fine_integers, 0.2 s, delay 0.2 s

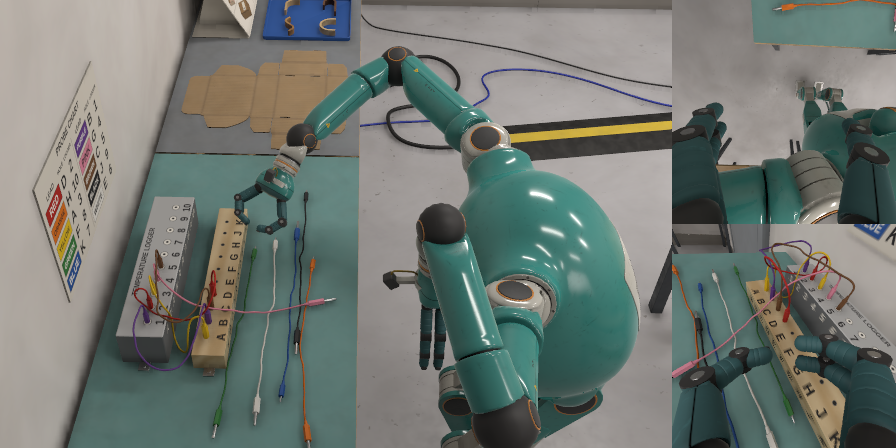R 592 -143 154, 46 69 -55, 88 -41 23, 22, tips 0 -20 130, 12 18 130, -12 19 130. L 224 290 350, 0 0 -100, 0 -100 0, 126, tips 0 75 145, 12 -74 147, -12 -74 147. Base. Camera 348 1209 1449, 3 -73 -69, -100 -4 0
59177,-14256,15413,-20309,-14802,-12620,2159,0,-2020,12957,1152,1823,13025,-1151,1874,13029,22355,29048,34999,31366,12,-60,12610,0,7513,14545,1151,-7406,14654,-1152,-7406,14654,0,0,0

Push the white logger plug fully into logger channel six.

56657,-20009,12349,-21741,-19478,-5910,2166,0,-2018,12959,1152,1821,13026,-1151,1907,13021,22391,29075,34960,31364,7,-56,12610,0,7515,14544,1151,-7406,14654,-1151,-7406,14654,1,16,1
